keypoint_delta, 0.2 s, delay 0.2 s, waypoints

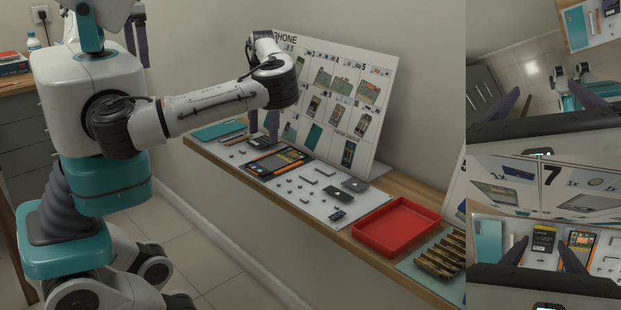R 64 535 1118, 0 100 0, 58 0 -81, 77. L -299 351 1295, 0 100 0, 45 0 -89, 128. Base. Camera 569, -2 47 88, 100 4 0

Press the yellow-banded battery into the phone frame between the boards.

R500506499503500498497500506 L500501499 B499500500
